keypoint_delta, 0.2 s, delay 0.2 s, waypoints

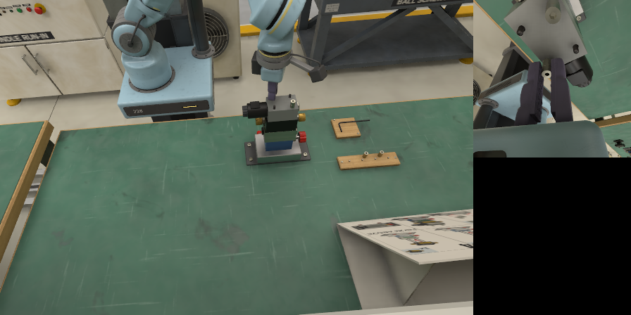R 56 438 465, 1 100 0, -27 0 -96, 10. Base. Camera 654, -5 83 56, 100 5 0

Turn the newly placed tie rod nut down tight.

R505501499475499502523499498 B500501500
